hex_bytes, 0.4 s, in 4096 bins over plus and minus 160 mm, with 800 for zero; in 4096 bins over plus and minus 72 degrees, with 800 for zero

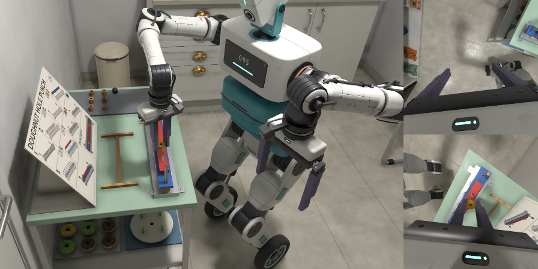R -83 842 959, 0 100 1, -83 1 -56, 29. L 228 672 637, 0 100 0, -61 0 79, 128. Base. Camera 972, 4 64 77, 100 -6 0

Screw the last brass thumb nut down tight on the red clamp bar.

8BC81487A7F5802745DCC800800800800800800000800800800
